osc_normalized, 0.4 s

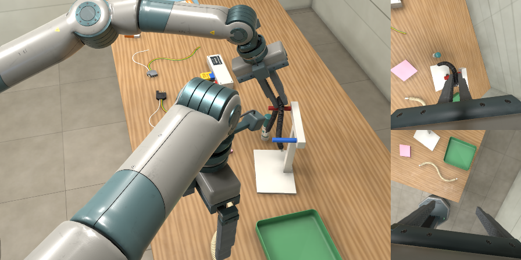R 503 -331 361, 0 0 -100, 0 -100 0, 128. L 879 -12 229, 42 -20 -89, 79 -40 47, 14. Camera 316 -699 1009, 29 63 -72, 91 -42 0

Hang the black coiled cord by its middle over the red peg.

[0.000, 0.000, 0.000, 0.000, 0.000, 0.000, -1.00, -0.018, 0.012, 0.037, 0.000, 0.000, 0.000, 0.55]
